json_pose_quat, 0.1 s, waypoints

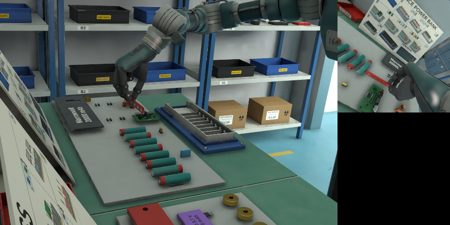R 615 -201 73, 1 1 -100, 100 -1 1, 0, tips 15 38 123, 24 53 125, 6 54 125, -9 40 59, -21 40 53. Base. Camera 987 770 419, -42 -84 -35, -90 42 7
{"arm": {"position": [0.615, -0.201, 0.073], "rotation": [0.002, 0.712, 0.702, 0.008], "gripper": 0.000, "thumb": [0.015, 0.038, 0.123], "index": [0.024, 0.053, 0.125], "middle": [0.006, 0.054, 0.125], "ring": [-0.009, 0.040, 0.059], "little": [-0.021, 0.040, 0.053]}, "base": [0.000, 0.000, 0.000]}

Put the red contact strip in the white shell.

{"arm": {"position": [0.575, -0.159, 0.072], "rotation": [-0.004, 0.712, 0.702, 0.004], "thumb": [0.016, 0.048, 0.120], "index": [0.023, 0.048, 0.123], "middle": [0.006, 0.049, 0.123], "ring": [-0.010, 0.041, 0.057], "little": [-0.021, 0.041, 0.052]}}
